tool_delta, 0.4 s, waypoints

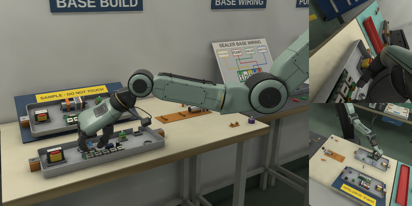R -203 397 791, -27 87 40, -88 -5 -47, 16, tips 20 30 149, 21 77 150, 8 54 77, -13 51 69. Base. Camera 439, -1 31 95, 100 2 0

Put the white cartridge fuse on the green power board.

R502501504500501497485t501506499i501494499m500500500 B500500500
